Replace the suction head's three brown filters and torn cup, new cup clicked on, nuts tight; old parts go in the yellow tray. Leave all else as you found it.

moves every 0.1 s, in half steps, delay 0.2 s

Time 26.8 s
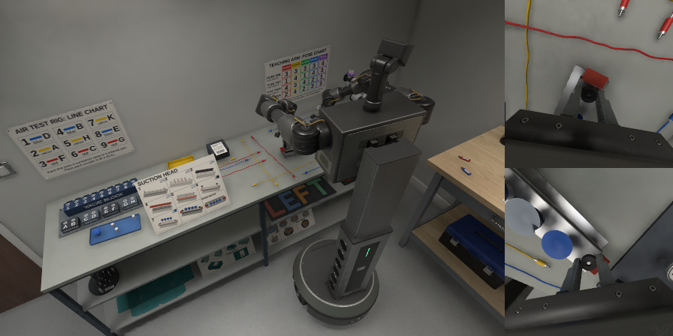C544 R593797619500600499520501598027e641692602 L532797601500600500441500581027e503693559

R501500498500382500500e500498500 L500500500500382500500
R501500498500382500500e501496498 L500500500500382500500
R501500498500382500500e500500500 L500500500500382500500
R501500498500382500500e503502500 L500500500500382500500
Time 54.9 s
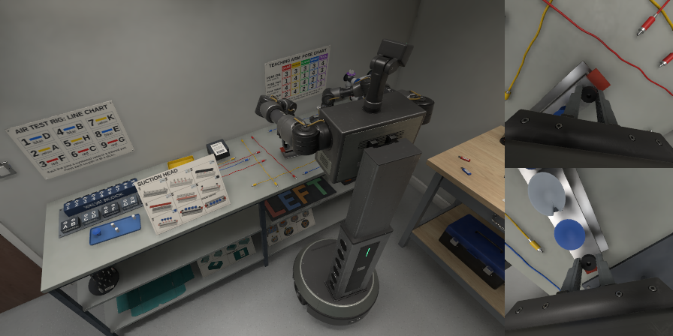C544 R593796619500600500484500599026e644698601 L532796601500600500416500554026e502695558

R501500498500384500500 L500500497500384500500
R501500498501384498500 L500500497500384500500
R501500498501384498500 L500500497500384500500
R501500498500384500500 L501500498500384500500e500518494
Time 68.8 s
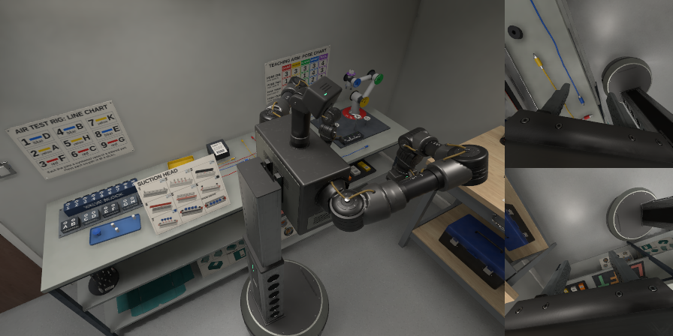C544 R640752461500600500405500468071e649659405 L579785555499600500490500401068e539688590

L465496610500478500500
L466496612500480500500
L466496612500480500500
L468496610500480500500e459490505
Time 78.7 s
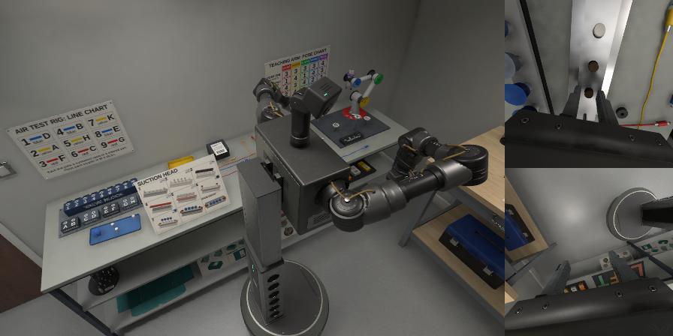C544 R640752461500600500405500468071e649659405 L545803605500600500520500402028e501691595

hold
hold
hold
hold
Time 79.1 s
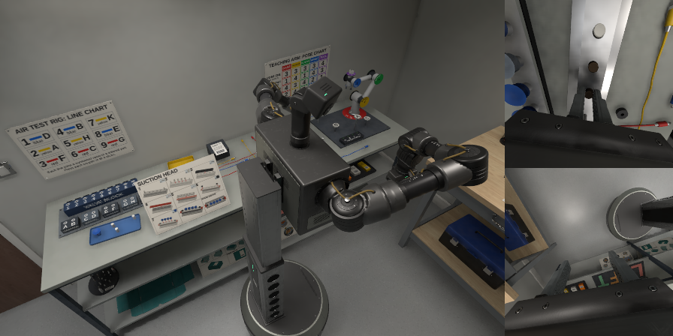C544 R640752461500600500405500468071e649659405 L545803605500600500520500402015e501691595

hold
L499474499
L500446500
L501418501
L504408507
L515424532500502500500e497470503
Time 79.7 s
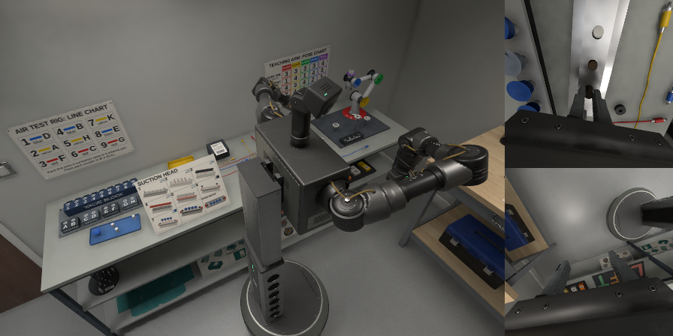C544 R640752461500600500405500468071e649659405 L545798605500600500520500402015e499689595

L526452555e524478503
L528478558
L521494541500502503500
L510500520501502501500
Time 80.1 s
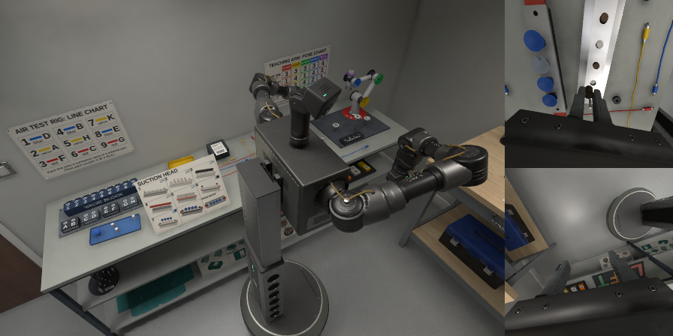C544 R640751461500600500405500468071e649659405 L548783611501600500519500402015e497683596

hold
hold
hold
hold
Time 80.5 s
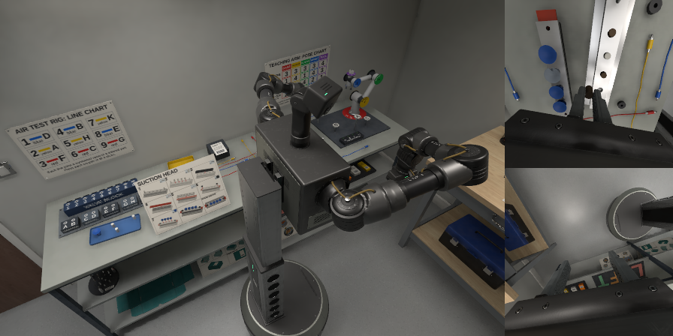C544 R640752461500600500405500468071e649659405 L551782617500600500518500402015e502683596

B497500500
B488500502
B474500504
B460500506
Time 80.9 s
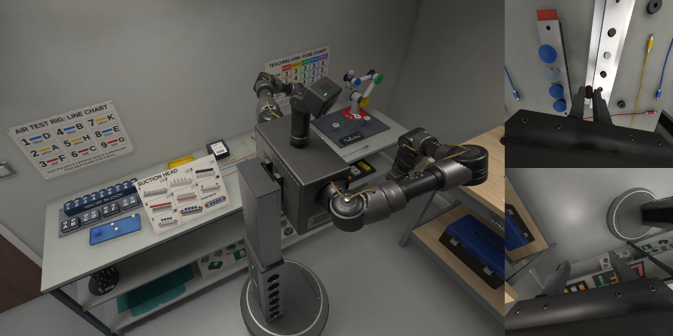C544 R640752461500600500405500468071e649659405 L551782617500600500518500402015e501683596

B450500507
B441500508
B436499509
B434499510
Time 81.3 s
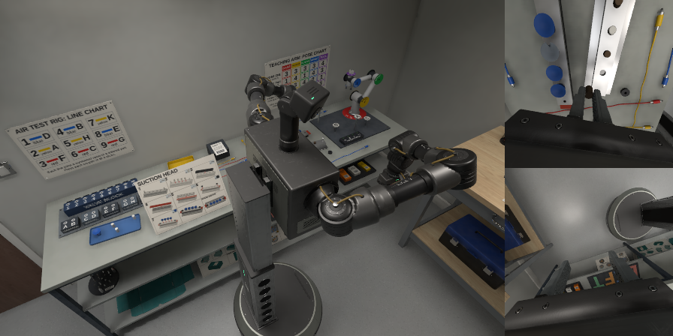C544 R627752457499600500406499467071e636659401 L535783611500600500519500402015e486683590

B437499509
B442500507
B450500506
B461500505
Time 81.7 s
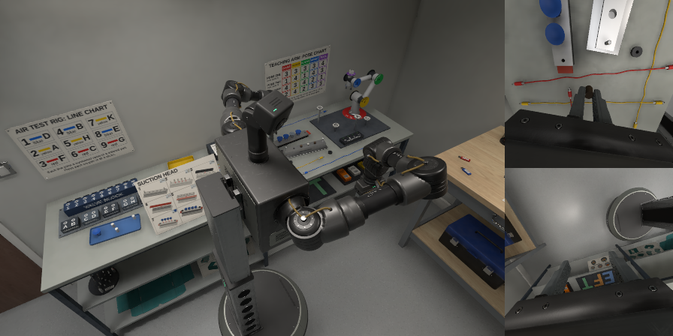C544 R601751448500600500407500464071e613659393 L505782600500600500522500402015e457683578

B474500505
hold
B497500506
B501500516
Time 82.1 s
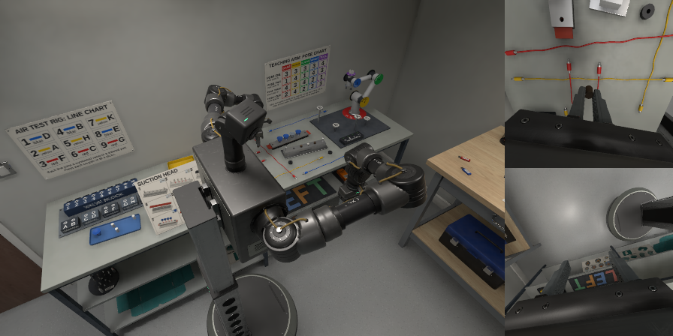C544 R584751442500600500407500463071e598659387 L486782592500600501523501403015e439683569

B501500530
L492498499 B501500543
R491496502 B500500555
L491500501 B499500564
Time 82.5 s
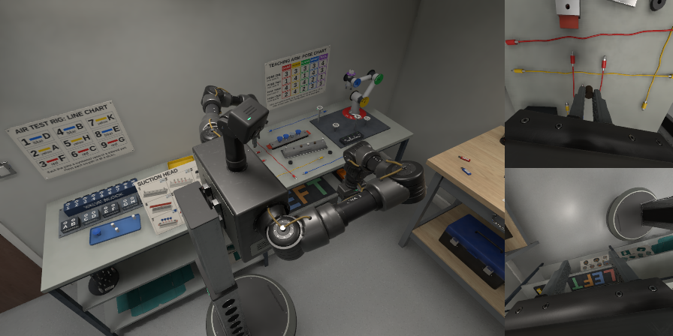C544 R584752447499600500409500459071e598659393 L480782593499600500527501404015e432683568

R498500504 B500500571
B500500575
B500500580
L499500498 B500500579
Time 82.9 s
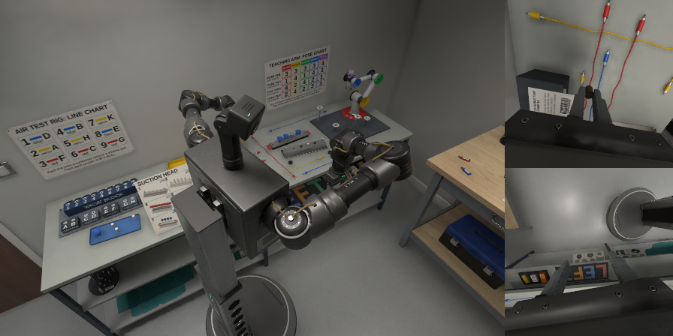C544 R574752468500600500418500443071e599659417 L445782593500600500544500410015e404683560

B500500578
B500500573
B500500569
B500500559
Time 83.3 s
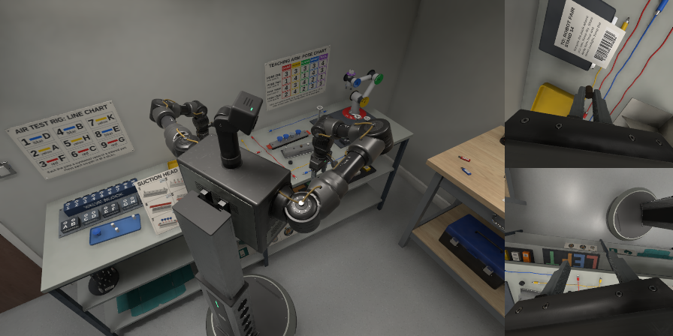C544 R558752492500600500433500426071e593659448 L404782584500600500563500423015e371683542

B500500549
B500500537
R504500498 L504498500 B500500524
R504500498 B500500511
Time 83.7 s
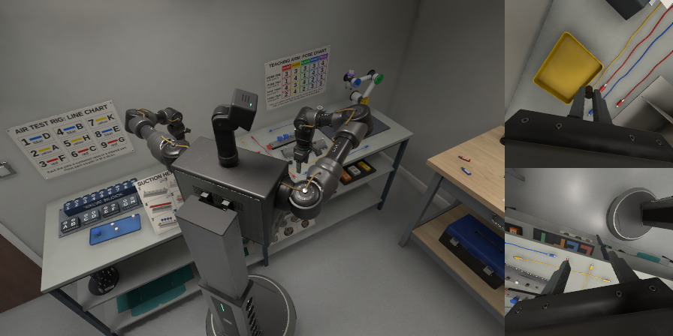C544 R542752508500600500447500415071e584659470 L374782571500600500576500435015e349683524

L506498502
R504500498
hold
hold
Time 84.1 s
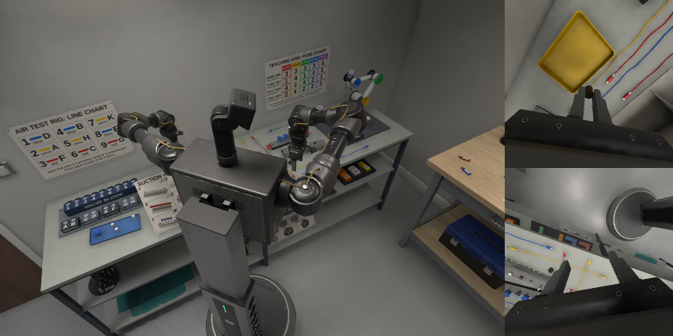C544 R538752511500600500451500413071e582659475 L367782567500600500579500438015e344683519

hold
hold
hold
hold
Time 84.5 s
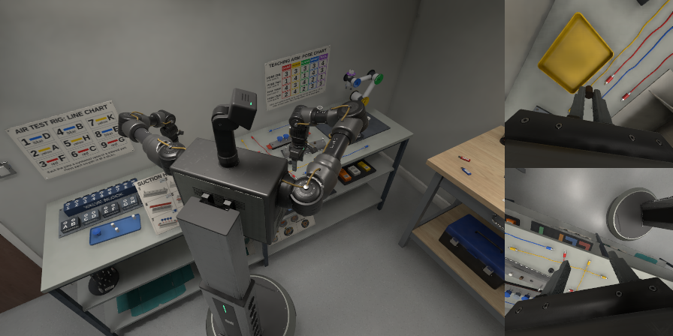C544 R538752511500600500450500413071e582659475 L368782567500600500579500438015e345683519

L494516514
L486536528
L478552542500502500500
L479556548
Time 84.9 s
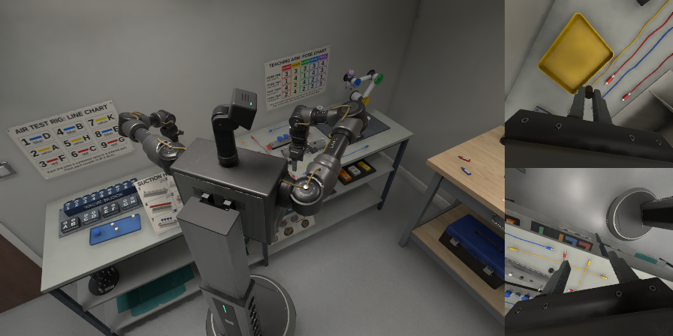C544 R538752510500600500450500413071e582659475 L367783568500600500579500438015e345683520

L482548540500502500500
L488530526
L494512510
hold
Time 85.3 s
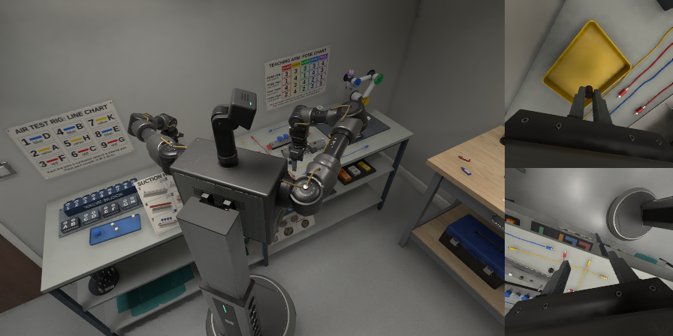C544 R538752511500600500450500413071e582659475 L363794577500600500578500437015e354690527

hold
hold
L502500502
L498510506
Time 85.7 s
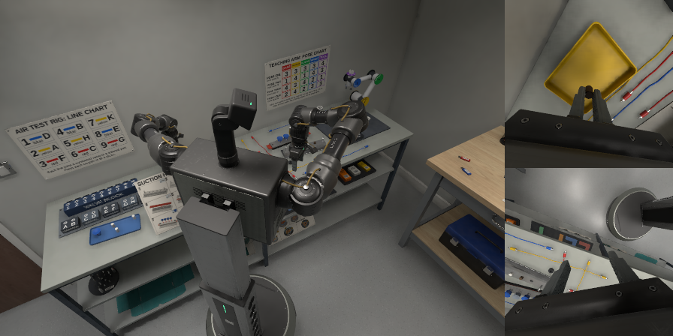C544 R538752510500600500450500413071e582659475 L362795578500600500578500437015e355691528

L490528512
L488544512
L494550508
L498542502
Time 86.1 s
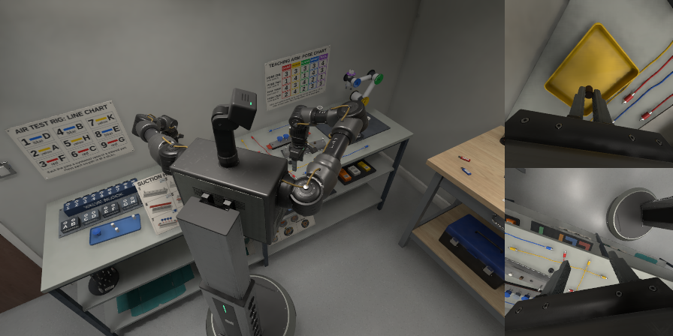C544 R538752510500600500450500413071e582659475 L362798579500600500578500437015e357693529

L500528500
L500514500
L500508500
L500504500500500500513
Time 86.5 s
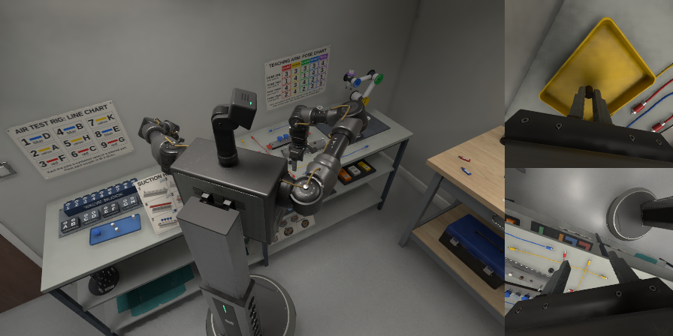C544 R538752511500600500450500413071e582659475 L361807580500600500578500437015e362699530

hold
hold
hold
hold
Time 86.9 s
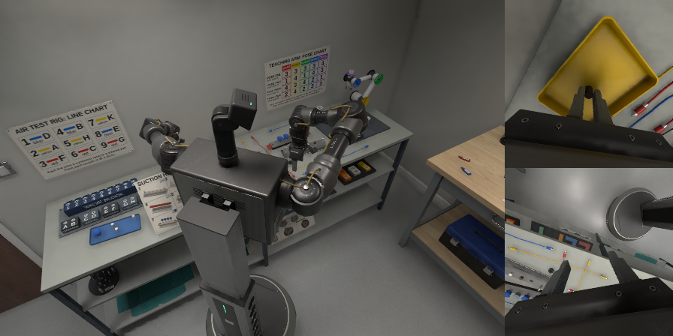C544 R538752510500600500450500413071e582659475 L361808580500600500578500437023e362700530

hold
L500476498
L500450498
L500422500
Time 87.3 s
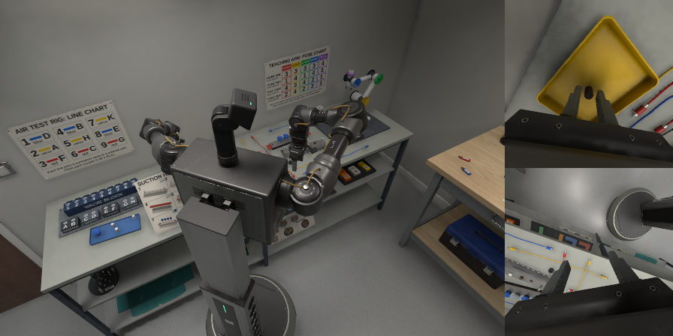C544 R538752510500600500450500413071e582659475 L361808580500600500578500437028e363700530

L506410494e464436484
L522420474500502500500
L541442452500506500500
L553470437500508500500
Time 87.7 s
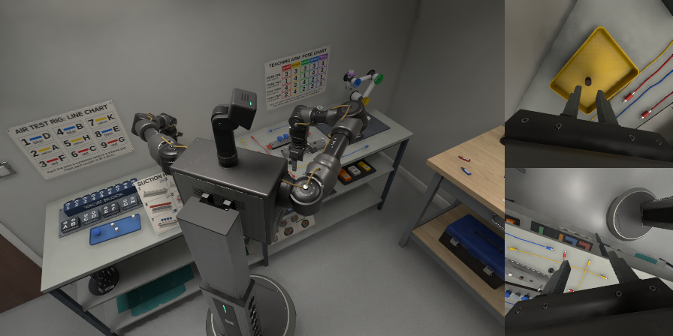C544 R538752511500600500450500413071e582659475 L362792580500600500578500437028e356691528

L555490437
L543500450498504500500
L530502468498504498500
L514500486
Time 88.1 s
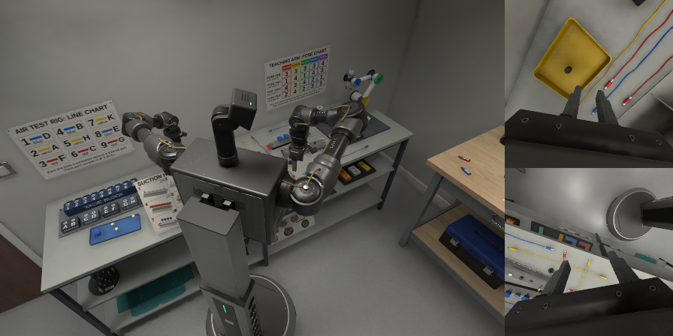C544 R538752510500600500450500413071e582659475 L372786568500600501575501434028e348685522

hold
hold
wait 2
B500500503
B500500511
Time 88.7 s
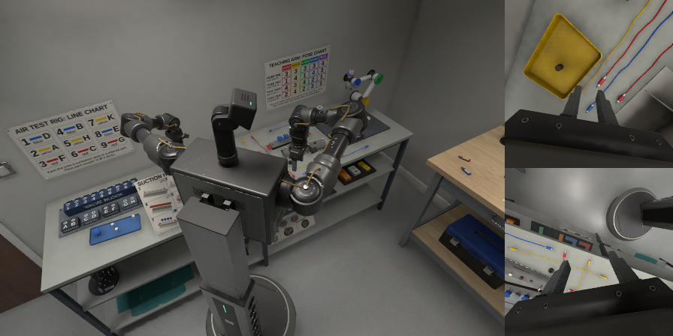C544 R538752510500600500450500413071e582659475 L374786565500600500574500433028e346685521

B500500523
L496500498 B500500536
B500500547
R494498502 B500500556
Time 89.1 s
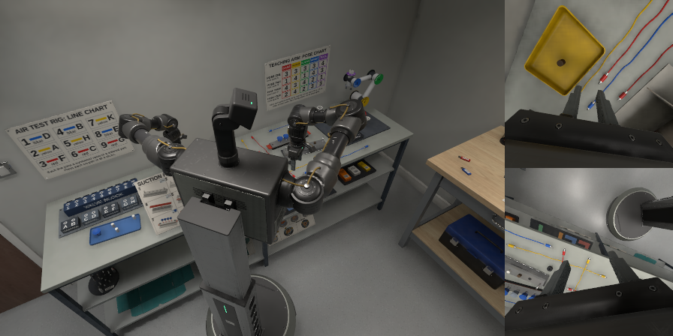C544 R535752513500600500453500412071e580659478 L370786562500600500576500435028e343685517

L498500498 B500500565
B500500573
L498500498 B500500578
B500500580
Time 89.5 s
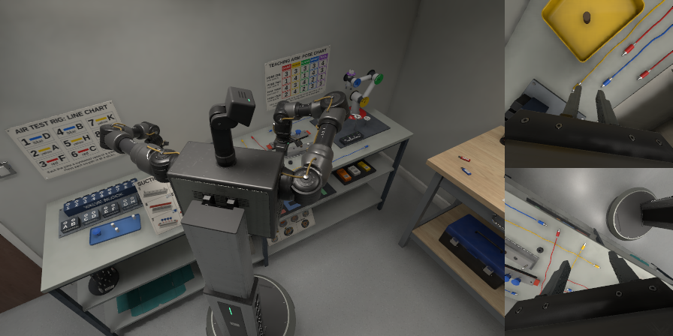C544 R518752523500600500467500405071e567659496 L347786546500600500585500448028e328685497

L499500498 B500500581
R498500499 B500500580
B500500578
R501500498 B500500573
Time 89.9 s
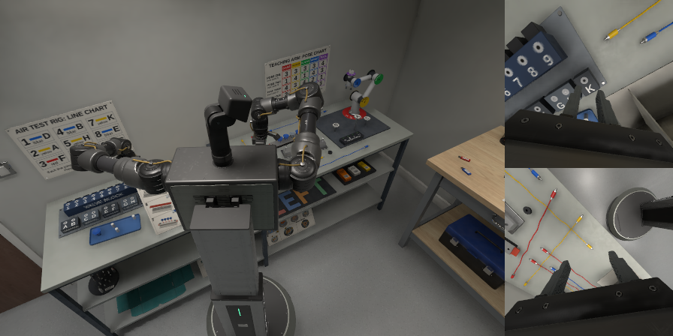C544 R490752532500600500490500401071e545659517 L318787515500600500595500469028e311685463

B500500567
L502498501 B500500558
R504500501 B500500548
L503498502 B500500537
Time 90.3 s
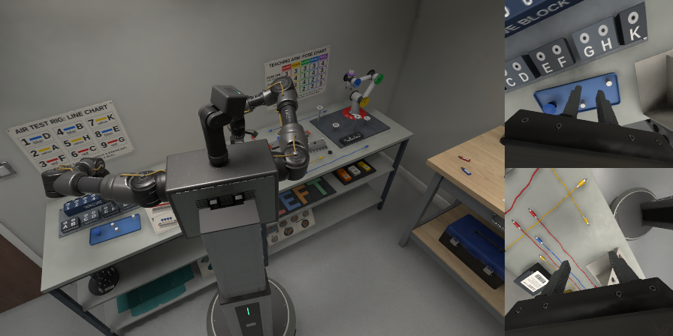C544 R463752535500600500511500401071e519659532 L299787482500600500599500490028e303685430

B500500524
L505498504 B500500512
R504500501 L503498506
hold
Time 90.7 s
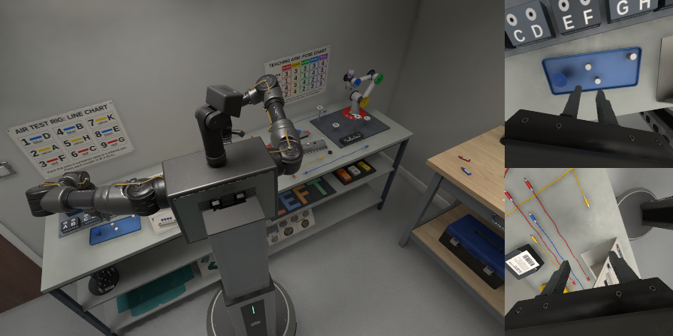C544 R449752534500600500522500403071e505659538 L292786463500600501600500501028e302685411

hold
hold
hold
L511514499
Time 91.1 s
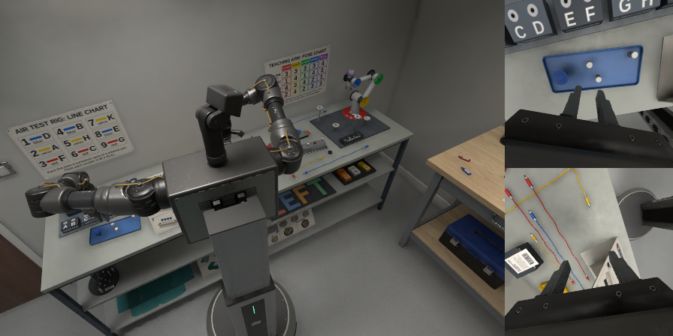C544 R449752534500600500523500403071e505659538 L292786462500600500600500502028e302685411

L521528500500502500500
L528538502
L528540502500502500500
L524532500
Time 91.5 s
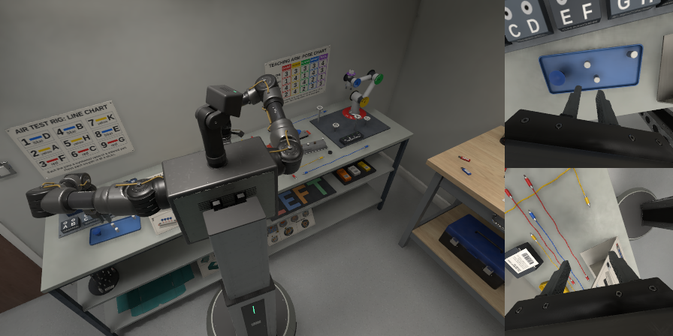C544 R449752534500600500523500403071e505659538 L294789462500600500600500501028e302686412

L514520499
L506508500
L503502500
hold
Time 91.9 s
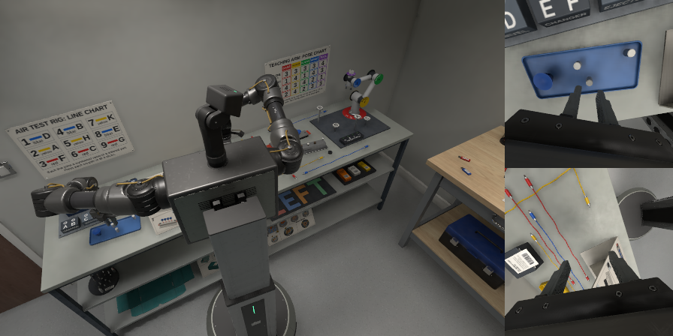C544 R449752534500600500523500403071e505659538 L299796463500600500600500500028e302689414

hold
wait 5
L499500499
hold
hold
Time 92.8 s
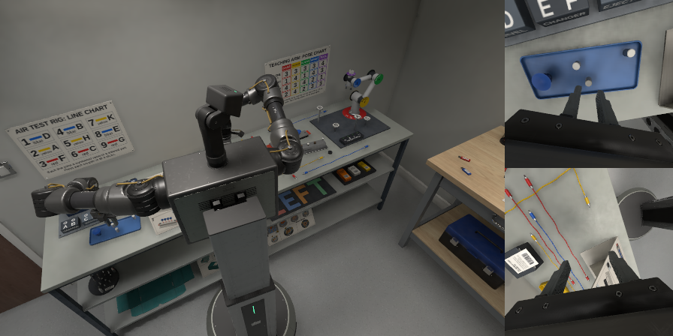C544 R449752534500600500523500403071e505659538 L299796463500600500600500500028e302689414

hold
L500518500
L500536503
L500544503
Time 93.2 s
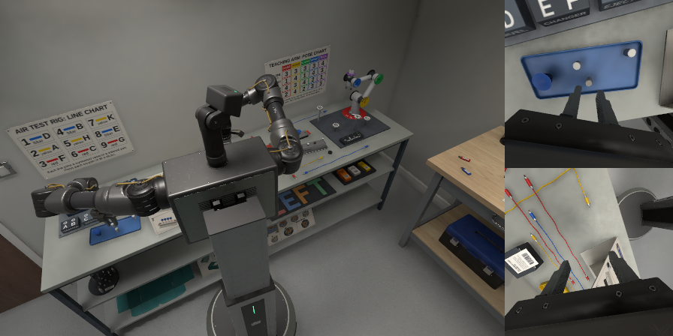C544 R449752534500600500523500403071e505659538 L299796463500600500600500500028e302689414

L500542503
L500534500
L500526500
L501514499
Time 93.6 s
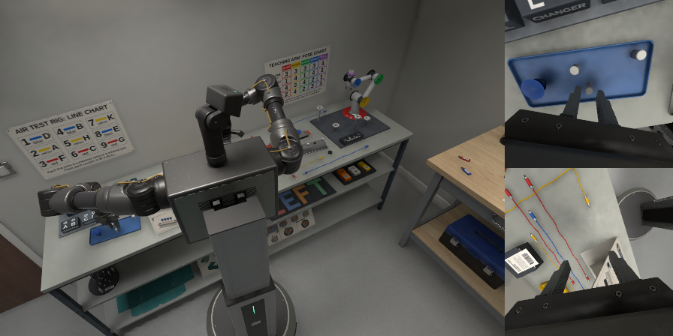C544 R449752534500600500523500403071e505659538 L298805463501600500600499500028e303693417

hold
hold
L500500500500500500484
hold
hold
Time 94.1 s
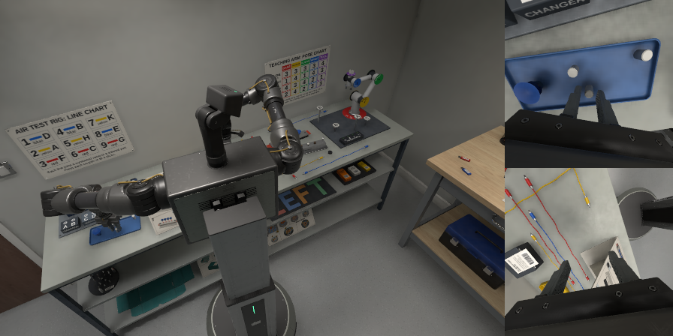C544 R449752534500600500523500403071e505659538 L299808463500600500600500500028e304695418

hold
hold
hold
L500472500
L500442500
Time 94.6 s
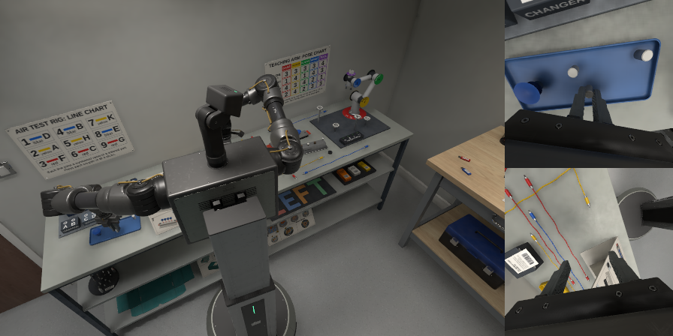C544 R449752534500600500523500403071e505659538 L299808463500600500600500500014e304696418

L500412500e490452469
L496402499e491450468
L473406494e493458469
L444428487e495472476
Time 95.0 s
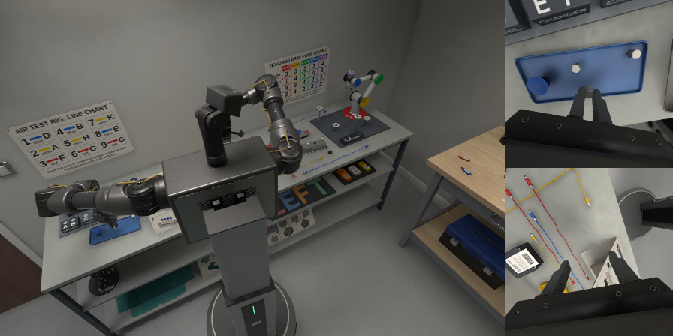C544 R449752534500600500523500403071e505659538 L298798463500600500600500500014e302690414

L420460481497502500500e498482490
L411486479
L424498482
L450500490
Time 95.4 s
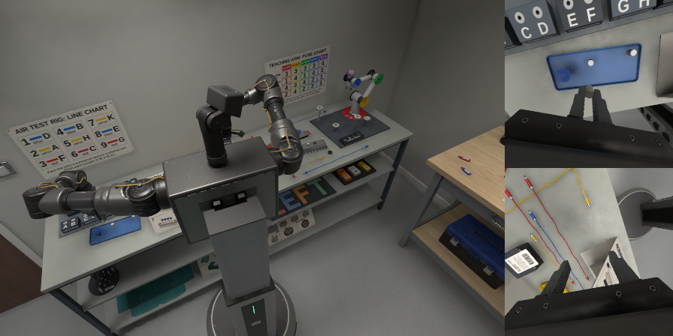C544 R449751534500600500523500403071e505659538 L289782461500600500600500500014e301683409

L479500497
hold
hold
hold
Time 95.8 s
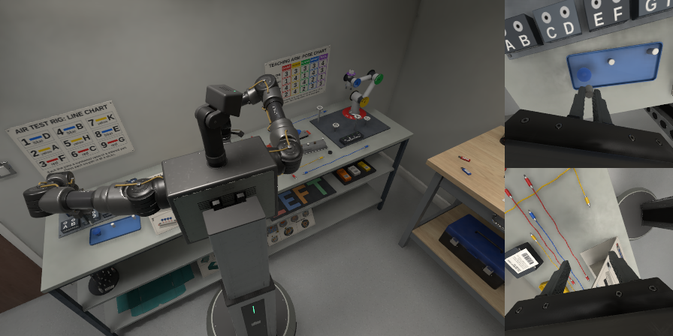C544 R449752534500600500523500403071e505659538 L278782458501600500600499499014e301684410

L499500499
B500500499
B500500494
B500500486
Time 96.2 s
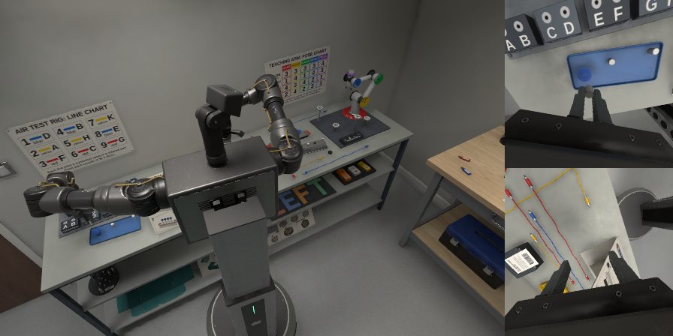C544 R449752534500600500523500403071e505659538 L278782458500600500600500499014e301684410

B500500477
R504500501 L504498504 B500500470
B500500463
B500500456
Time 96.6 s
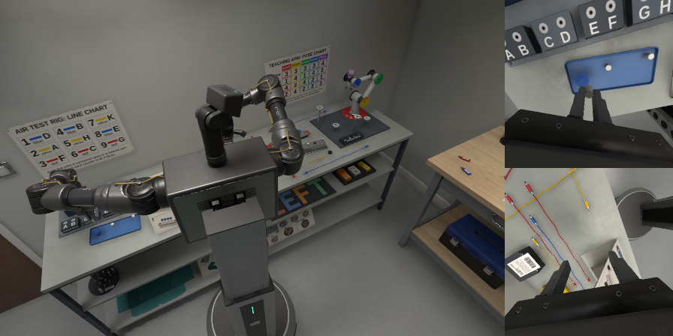C544 R453751534500600500520500402071e509659537 L279782464500600500600500496014e302684416

B500500449
R503500500 L502498501 B500500444
B500500438
B500500432
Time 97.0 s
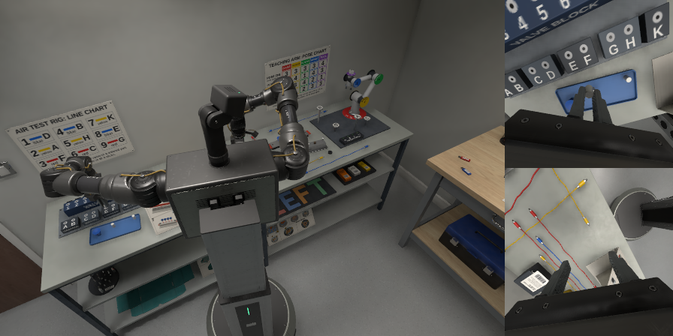C544 R469752535500600500507500400071e525659530 L288782487500600500599500484014e304684436

L502500501 B500500428
L502500501 B500500424
R503500499 B500500420
L502498501 B500500417
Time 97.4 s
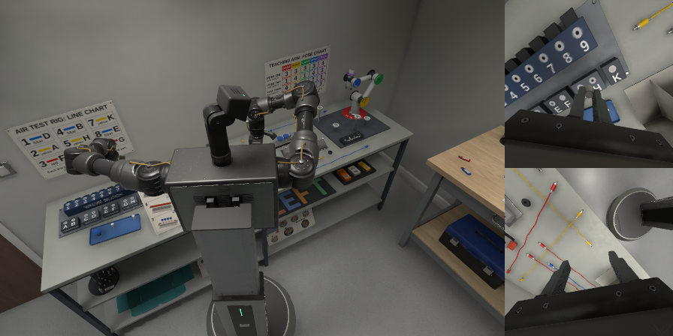C544 R493752532500600500488500401071e547659516 L306782519500600499594500465014e312684466

B500500415
B500500413
B500500413
B500500411
